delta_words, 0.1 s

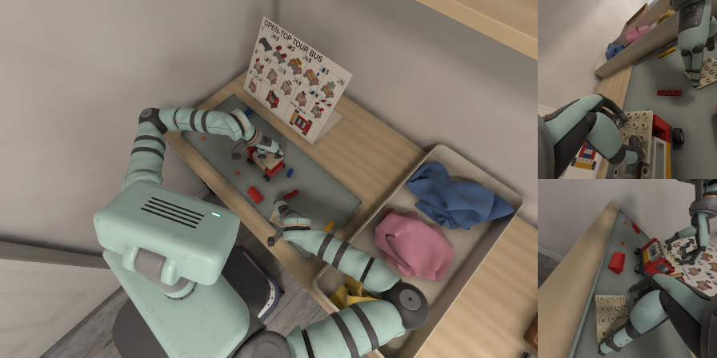R 3 860 227, 0 100 0, -31 0 95, 61, tips 13 -10 103, 13 89 104, 5 37 67. L -28 788 414, -1 100 0, -100 -1 5, 17, tips 14 -19 91, 14 -58 92, 5 -38 53. Base. Camera 897, -4 92 39, 100 4 0

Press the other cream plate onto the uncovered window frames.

R right 0 close 1t500500500i500500500m501499495 L close 15t500494497i501508497m500500500 B500500500
